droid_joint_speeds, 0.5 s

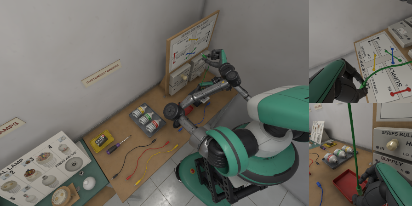R joints 34 18 -26 91 76 -75 -2, 469 11 140, -42 52 -74, 71 70 8, 17, tips 15 25 125, 15 69 126, 7 44 74, -10 40 66, -21 39 59. L joints 76 19 -51 127 6 -98 -20, 493 35 490, 84 48 -23, -52 84 -16, 1, tips 16 -34 125, 17 -57 125, 7 -45 62, -10 -43 56, -22 -42 51. Torso joints 290. Base. Camera -44 505 1053, 53 -15 -84, -34 -94 -4

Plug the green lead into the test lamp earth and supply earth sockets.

[0.03, -0.01, -0.02, -0.04, -0.02, -0.01, 0.00, 0.96, 0.000, 0.017, 0.000, 0.000, -0.019, 0.001, 0.000, 0.000, 0.000, 0.000, 0.000, 0.000, 0.000, 0.000, 0.000, 0.00, 0.00, 0.00, 0.00, 0.00, 0.00, 0.00, 1.00, 0.000, 0.000, 0.000, 0.000, 0.000, 0.000, 0.000, 0.000, 0.000, 0.000, 0.000, 0.000, 0.000, 0.000, 0.000, 0.000, 0.000, 0.000, 0.000]
